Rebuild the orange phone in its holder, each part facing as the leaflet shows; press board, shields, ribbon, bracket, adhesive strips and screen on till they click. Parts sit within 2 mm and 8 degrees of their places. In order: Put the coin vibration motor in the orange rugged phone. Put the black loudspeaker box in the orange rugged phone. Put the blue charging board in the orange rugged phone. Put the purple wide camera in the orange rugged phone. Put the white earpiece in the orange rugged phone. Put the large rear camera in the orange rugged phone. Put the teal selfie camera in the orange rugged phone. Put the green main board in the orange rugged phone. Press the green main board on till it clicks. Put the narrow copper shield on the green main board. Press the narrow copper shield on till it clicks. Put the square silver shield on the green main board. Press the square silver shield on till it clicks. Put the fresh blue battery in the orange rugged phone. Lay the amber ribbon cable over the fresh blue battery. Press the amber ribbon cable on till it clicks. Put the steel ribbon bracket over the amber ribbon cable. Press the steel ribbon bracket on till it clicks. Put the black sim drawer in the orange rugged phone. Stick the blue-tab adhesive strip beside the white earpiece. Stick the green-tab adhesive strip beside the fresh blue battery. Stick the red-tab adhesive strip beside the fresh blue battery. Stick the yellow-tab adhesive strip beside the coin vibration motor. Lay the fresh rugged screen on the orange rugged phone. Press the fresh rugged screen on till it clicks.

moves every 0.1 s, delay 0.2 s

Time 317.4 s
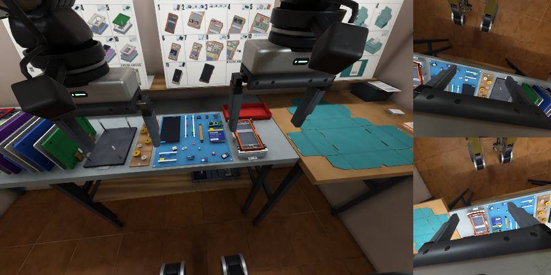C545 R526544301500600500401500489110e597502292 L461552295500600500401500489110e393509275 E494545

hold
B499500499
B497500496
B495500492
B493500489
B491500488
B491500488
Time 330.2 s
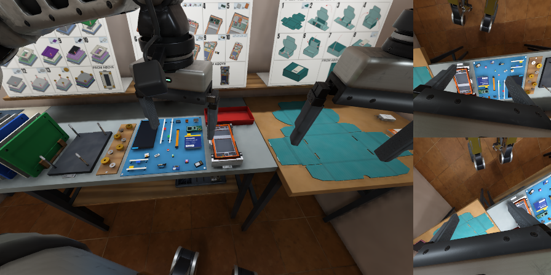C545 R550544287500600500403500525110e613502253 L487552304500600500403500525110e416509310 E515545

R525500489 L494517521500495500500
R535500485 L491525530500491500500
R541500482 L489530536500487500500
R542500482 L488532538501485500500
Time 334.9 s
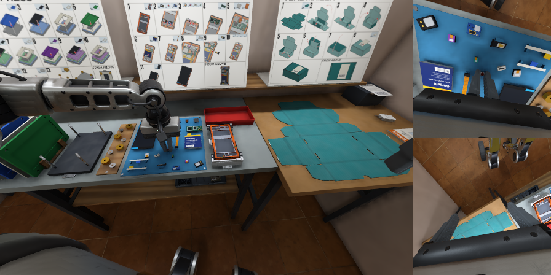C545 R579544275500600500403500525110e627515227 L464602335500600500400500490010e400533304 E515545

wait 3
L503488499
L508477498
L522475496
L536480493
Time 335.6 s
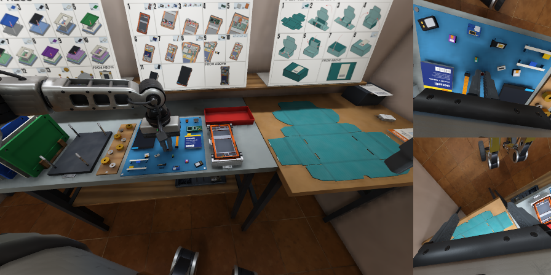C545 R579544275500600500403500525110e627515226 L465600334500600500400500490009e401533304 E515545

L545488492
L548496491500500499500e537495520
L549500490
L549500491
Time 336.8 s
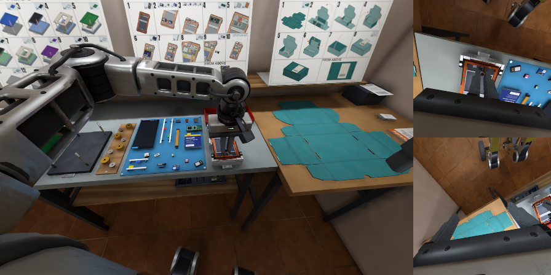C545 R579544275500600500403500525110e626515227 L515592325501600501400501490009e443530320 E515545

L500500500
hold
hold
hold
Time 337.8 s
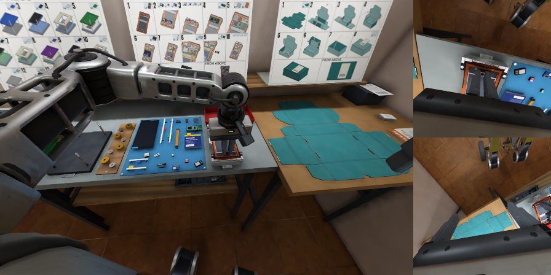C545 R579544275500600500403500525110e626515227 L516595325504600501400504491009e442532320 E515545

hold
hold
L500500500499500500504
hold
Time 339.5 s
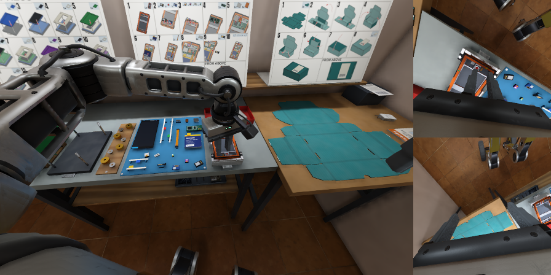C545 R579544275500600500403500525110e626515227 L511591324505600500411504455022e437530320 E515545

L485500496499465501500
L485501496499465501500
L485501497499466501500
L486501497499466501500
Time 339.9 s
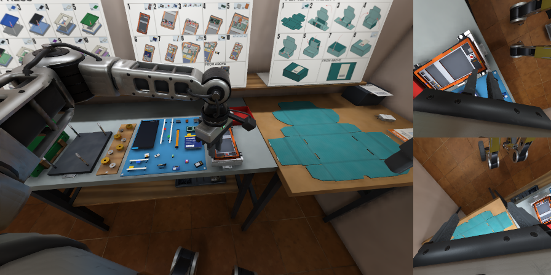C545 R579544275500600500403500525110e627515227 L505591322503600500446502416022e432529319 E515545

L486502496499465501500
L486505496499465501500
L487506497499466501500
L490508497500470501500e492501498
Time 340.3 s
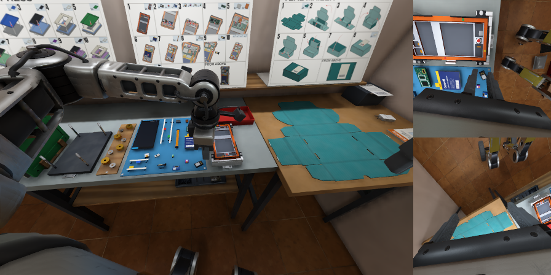C545 R579544275500600500403500525110e626515227 L499591320502600500496500400022e426530317 E515545

L492511498500475501500e494502499
L494513499500482500500e496505499
L496512499500488500500e498505499
L499506499
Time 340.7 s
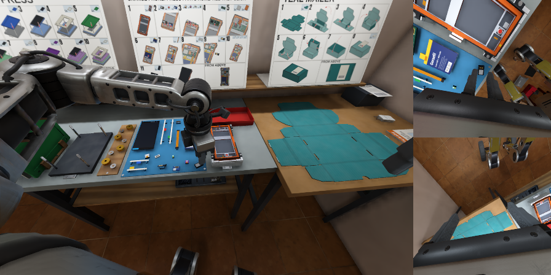C545 R579545275500600500403500525110e627515226 L494596319500600500541500409022e422532316 E515545

L500502500
hold
L500500500
hold
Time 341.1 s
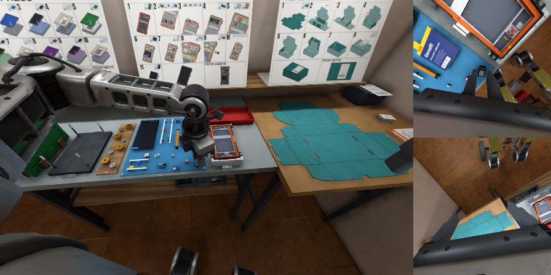C545 R579544275500600500403500525110e626515227 L493598319500600500551500414022e422532316 E515545

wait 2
L500504500
L500508501
L500508501
L500506500
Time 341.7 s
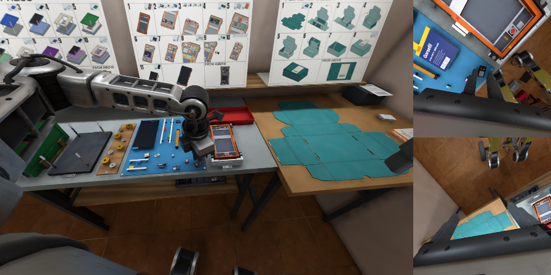C545 R579544275500600500403500525110e626515227 L493600319500600500550500414022e422532316 E515545

hold
L500502500
hold
hold
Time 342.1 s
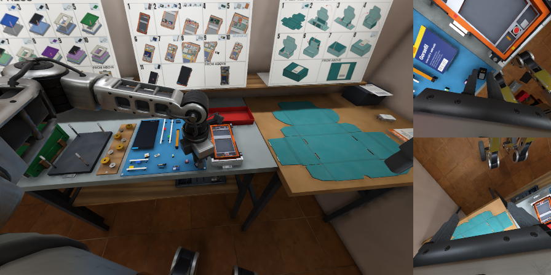C545 R579544275500600500403500525110e627515227 L493602319500600500550500414022e422534316 E515545

hold
L500500500500499501497
hold
L500500500500500500497
hold
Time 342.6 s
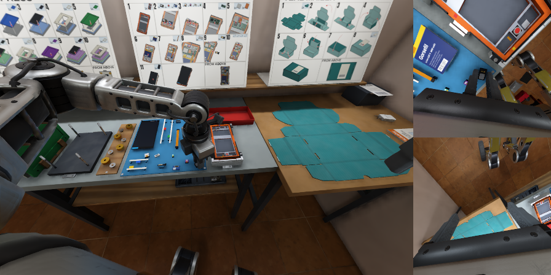C545 R579544275500600500403500525110e626515227 L493602319499600500551500414019e422534316 E515545

L500500500500500500497
hold
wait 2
L502485500496506499500
L506472502491512498500
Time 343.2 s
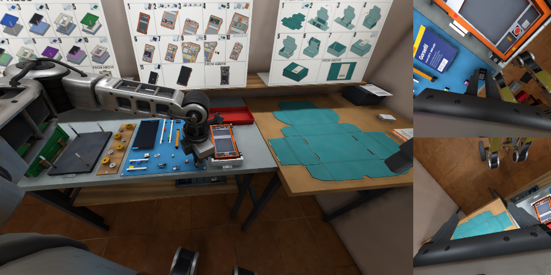C545 R579544275500600500403500525110e627515227 L493602319499600500551500414016e422534316 E515545

L519470506486519497500
L532476509483524495500
L538488511484522494500
L535500509487517494500
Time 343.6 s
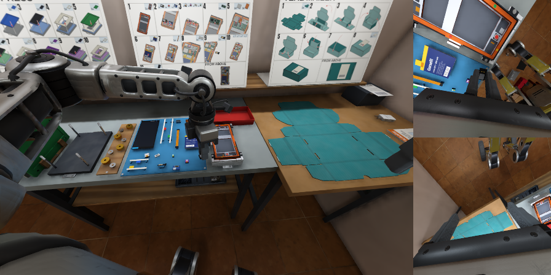C545 R579544275500600500403500525110e627515227 L499591321502599484531484406016e425531317 E515545

L522509506493510496500
L508513503
L501510501
hold
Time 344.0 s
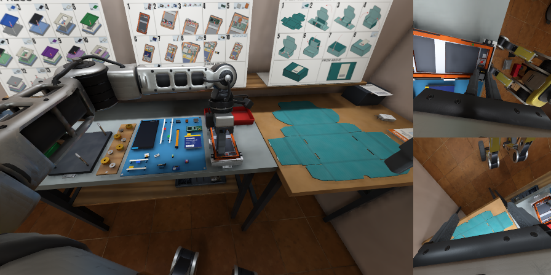C545 R579544275500600500403500525110e626515227 L511592324503594467508467406016e440535320 E515545

hold
hold
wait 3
L500502500
L500504500499501500500
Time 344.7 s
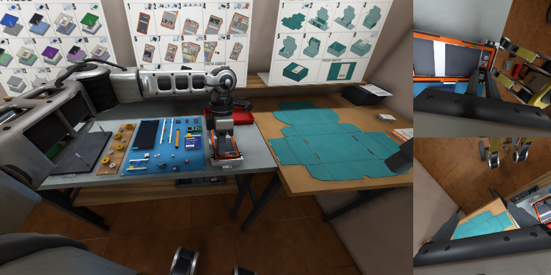C545 R579544275500600500403500525110e626515227 L511594324503595468509468406016e441536320 E515545

L500504500
L500503500
hold
hold
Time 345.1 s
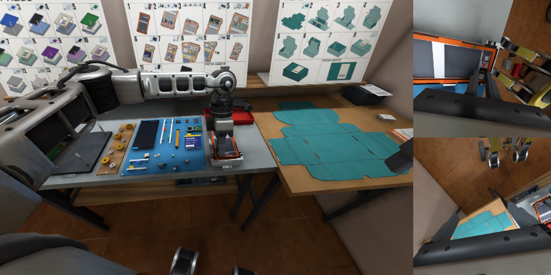C545 R579544275500600500403500525110e626515226 L511595324503594467508467406016e441537320 E515545

hold
L500500500500500500503
hold
hold
hold
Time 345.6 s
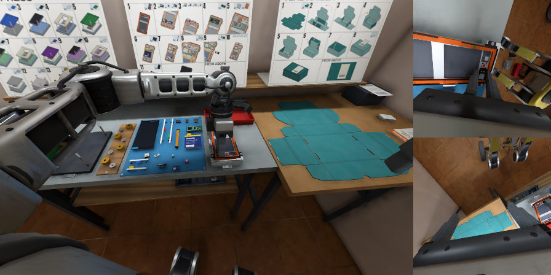C545 R579544275500600500403500525110e627515227 L511595324503594467508467406019e441537320 E515545

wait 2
L500493500
L497487499501500500504
L483487496503500500500
L467490492506501500500
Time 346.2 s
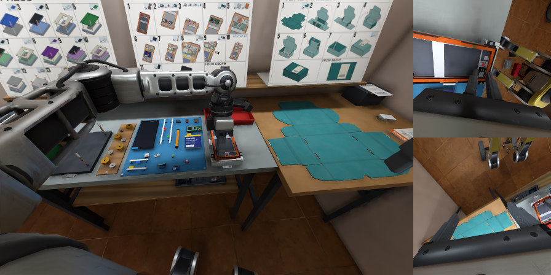C545 R579544275500600500403500525110e626515226 L511593324503594467508467406019e441536320 E515545

L456494490510501500500
L452499488512502501500
L451503488513503502500
L453506489513503502500
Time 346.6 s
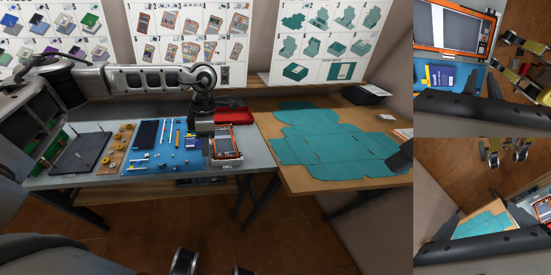C545 R579544275500600500403500525110e627515226 L496590321503598479507479402023e427533318 E515545

L461512491511502501500e464498480
L472517493508501501500
L484518496504501501500
L493515499
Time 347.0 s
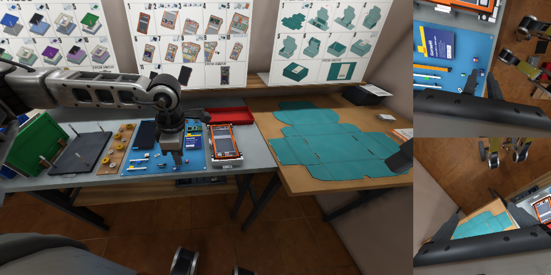C545 R579544275500600500403500525110e627515227 L477594316501600498503498400023e407531309 E515545

L498509500
hold
hold
hold
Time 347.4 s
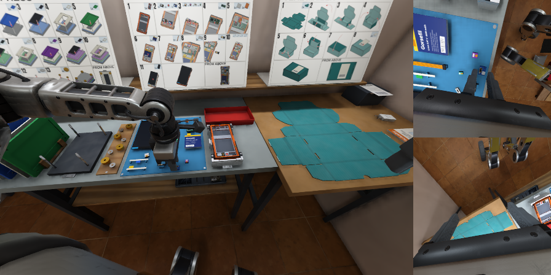C545 R579544275500600500403500525110e626515226 L474599315500600500503500400023e403533306 E515545

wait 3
L500504500
L500508500
L500508500
L500506500
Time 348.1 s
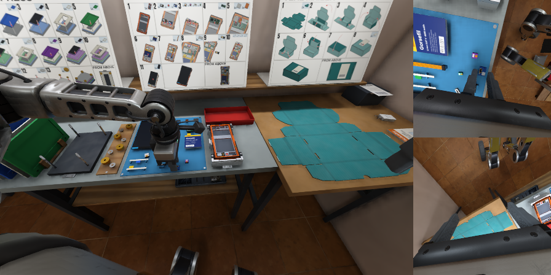C545 R579544275500600500403500525110e626515227 L474600315500600500503500400023e403534306 E515545

L500504500
L500502500
hold
hold
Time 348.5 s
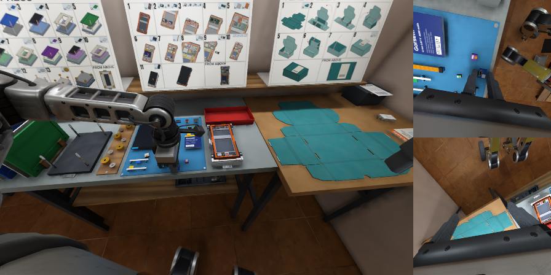C545 R579544275500600500403500525110e626515227 L474602315500600500503500400023e404535306 E515545

hold
L500500500500500500497
hold
L500500500500500500497
hold
L500500500500500500497
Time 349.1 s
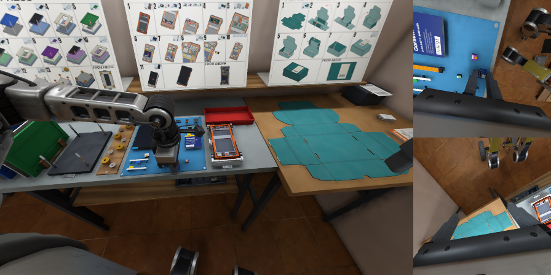C545 R579544275500600500403500525110e626515227 L474602315500600500503500400017e404535306 E515545

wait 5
L504486501499500500500
L510473502497499500500
L525473505494499499500
L540479508491498499500
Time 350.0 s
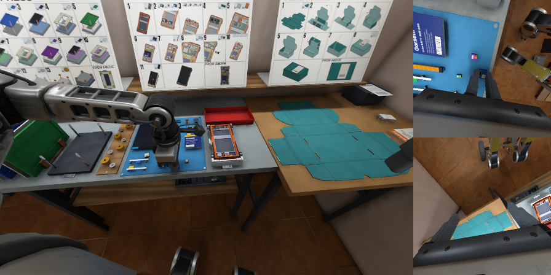C545 R579544275500600500403500525110e627515227 L475600315500600499503499400016e404534307 E515545

L550488510490498499500
L553496511490498499500e552500521
L553500511489497499500
L552501511490497499500
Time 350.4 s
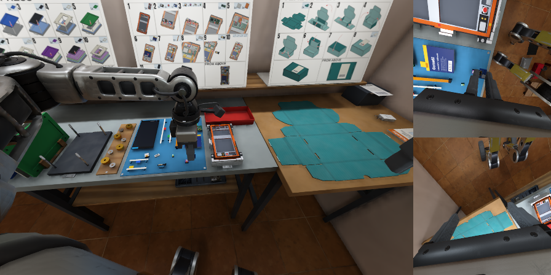C545 R579544275500600500403500525110e626515227 L491591319501599487505487401016e419532315 E515545

L547502509492498499500
L539502508495499499500
L525506506497500499500
L513510504
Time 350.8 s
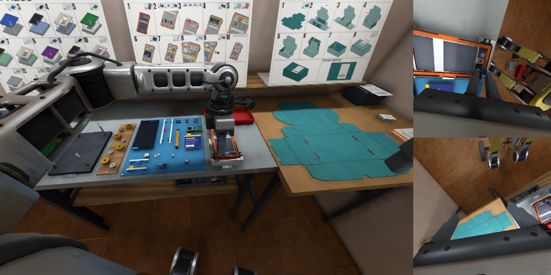C545 R579544275500600500403500525110e626515227 L513591323503596472509472405016e442534320 E515545

L505507502
hold
hold
hold
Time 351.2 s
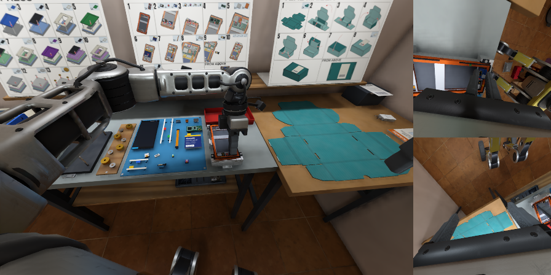C545 R579544275500600500403500525110e626515227 L521593325504595469508469405016e450536320 E515545

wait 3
L500502500
L500504500500499500500
L500505500
L499503500
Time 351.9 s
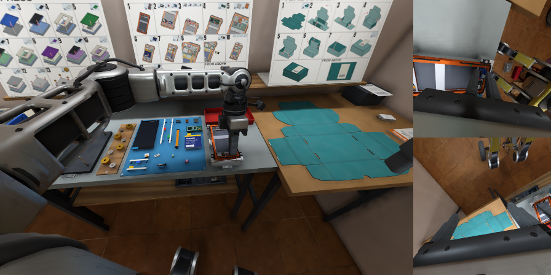C545 R579544275500600500403500525110e626515227 L521594325504595469508469405016e450536320 E515545

L500501500
hold
hold
L500500500
hold
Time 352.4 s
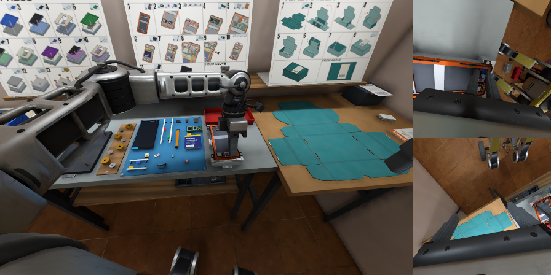C545 R579544275500600500403500525110e626515227 L521595325504595469509469405016e450537320 E515545

hold
L500500500500500500503
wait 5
L493491499502506498500
L486484498503513496500
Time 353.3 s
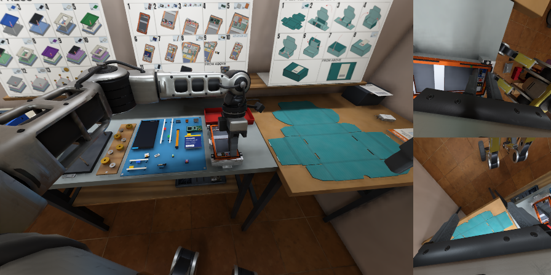C545 R579544275500600500403500525110e626515227 L521595325504595469509469405019e450537320 E515545

L479487498505522495500
L474495497507529494500
L472498498507532493500
L473500498507532493500
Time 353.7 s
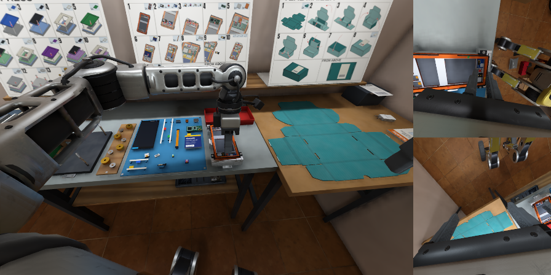C545 R579544275500600500403500525110e627515227 L515591325503596473489474404019e444534320 E515545

L474500497507532495500
L475500497507533496500
L475500497506533497500
L474501497506533497500e477495493
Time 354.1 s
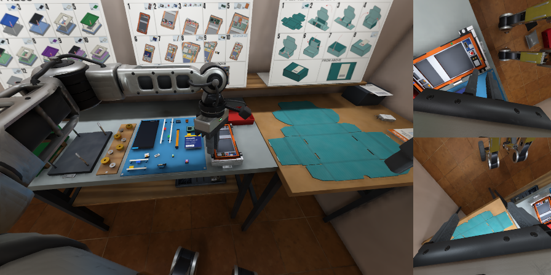C545 R579544275500600500403500525110e627515226 L503590323503599483442488419019e431534319 E515545

L474503498506533498500
L475505498506532499500
L478510497506529500500
L481513497505524500500
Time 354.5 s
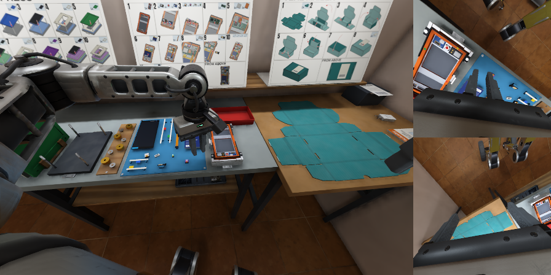C545 R579544275500600500403500525110e627515227 L492591322501600493410498457019e420533315 E515545

L487515499503515500500
L493515500501508500500
L498509500
hold
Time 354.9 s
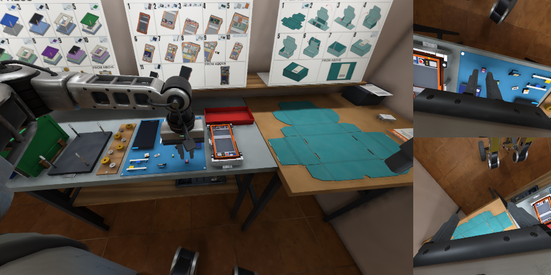C545 R579544275500600500403500525110e627515227 L483596321500600500400500492019e412535312 E515545

L500500500
hold
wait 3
L500504500
L500508500500499500500
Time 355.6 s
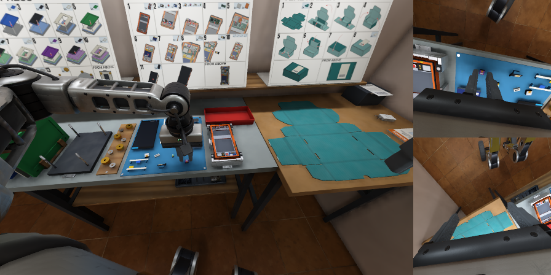C545 R579544275500600500403500525110e626515227 L483598321500600500400500494019e411536311 E515545

L500508500
L500506500
L500504500
L500503500
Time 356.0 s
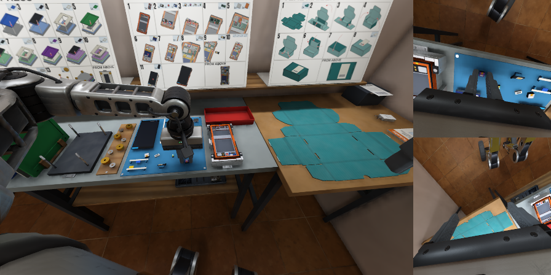C545 R579544275500600500403500525110e626515227 L483601321500600500400500493019e412537311 E515545

hold
hold
hold
L500500500500500500497
hold
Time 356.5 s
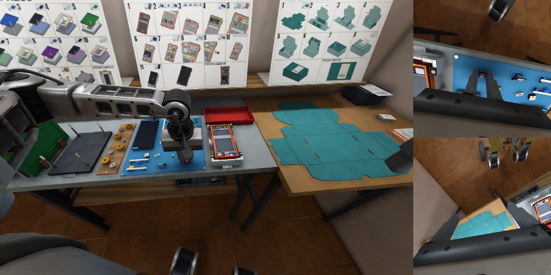C545 R579544275500600500403500525110e626515227 L483602321500600500400500493019e412537311 E515545

L500500500500500500497
hold
L500500500500500500497
hold
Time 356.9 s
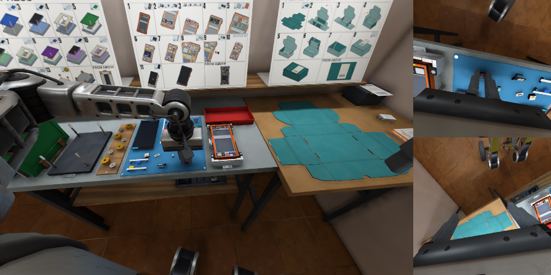C545 R579544275500600500403500525110e626515227 L483602321500600500400500493013e412537311 E515545

hold
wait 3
L502487503
L506475508
L516475520
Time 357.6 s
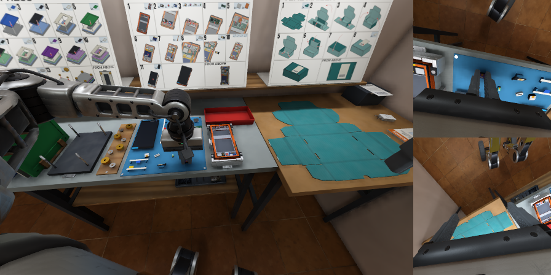C545 R579544275500600500403500525110e626515227 L483602321500600499400500493011e412537311 E515545

L525482532500499501500
L531490538
L533497541
L532500541501499500500
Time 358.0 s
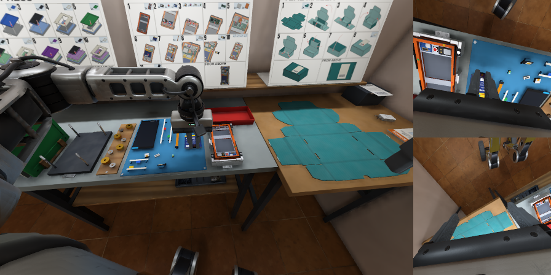C545 R579544275500600500403500525110e626515227 L491592332500600500400499493011e419533315 E515545

L531501540
L528501536
L523502529
L515506519501499500500
